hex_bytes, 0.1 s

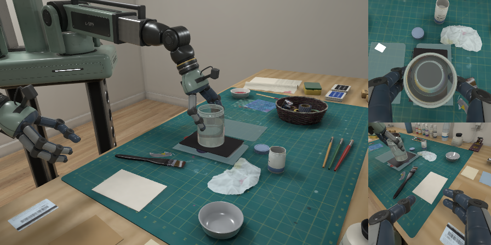R -270 281 543, 79 61 3, 4 0 -100, 53, tips 0 -36 145, 12 34 146, -12 34 146. L 58 317 734, 35 91 -24, -57 0 -82, 71, tips 0 45 145, 12 -43 147, -12 -43 146. Camera 405, -2 40 92, 100 5 0

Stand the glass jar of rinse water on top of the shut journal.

8008008008008008009328008008008008008008008008008008008008008008006C08008298008007E37F58007E37F4
